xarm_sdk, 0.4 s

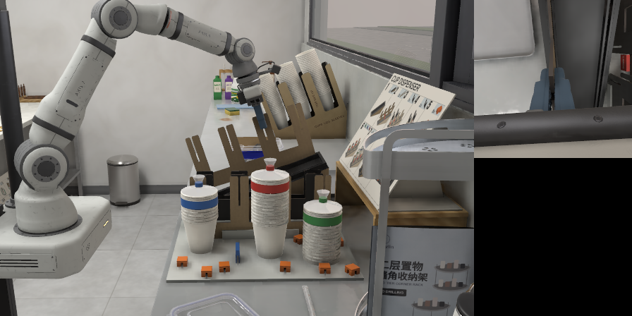R 606 309 259, 30 1 -95, 5 -100 0, 4. Camera 602 -1214 573, -5 96 -26, 100 5 -1
arm.set_servo_cartesian([605.6, 309.4, 258.9, 179.9, -17.4, 2.8])
arm.set_gripper_position(29)

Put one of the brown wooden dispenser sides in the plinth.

arm.set_servo_cartesian([610.3, 309.8, 253.5, 179.4, -18.9, 2.9])
arm.set_gripper_position(0)
